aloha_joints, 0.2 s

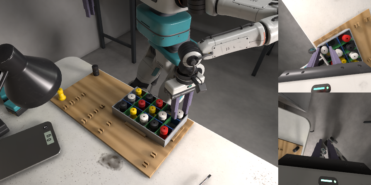R joints 88 69 -70 133 -78 103 -58, 318 -269 210, 0 0 -100, -84 -54 0, 24. L joints 73 107 -92 131 82 -74 -66, 247 440 67, 0 0 -100, 100 -3 0, 40. Torso joints 309. Base. Camera 637 828 669, -36 -64 -68, -87 49 -1
[1.273, 1.873, -1.597, 2.295, 1.424, -1.284, -1.153, 0.31, 1.530, 1.207, -1.224, 2.318, -1.365, 1.806, -1.010, 0.18, 0.309, 0.000, 0.000, 0.000]

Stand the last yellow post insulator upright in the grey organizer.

[1.290, 1.887, -1.550, 2.307, 1.464, -1.334, -1.161, 0.35, 1.530, 1.208, -1.223, 2.318, -1.365, 1.806, -1.010, 0.18, 0.309, 0.000, 0.000, 0.000]
